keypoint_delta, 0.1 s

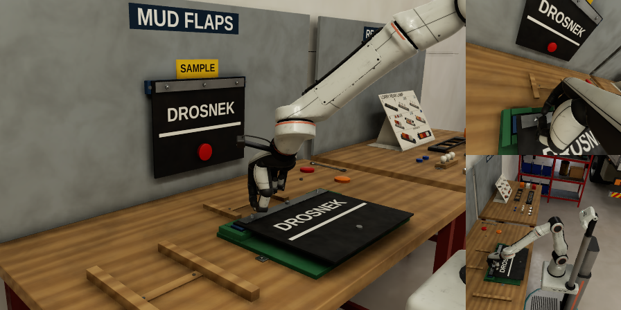R 64 397 1050, -12 99 1, -17 -3 98, 0, tips 24 51 155, 26 79 157, 10 63 92, -14 60 82, -30 59 75. Base. Camera 460, 0 23 97, 100 -1 0

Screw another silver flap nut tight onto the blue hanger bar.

R500500500501500496500500505t500503498i501496498m499499503r500499502l500499502 B500500500
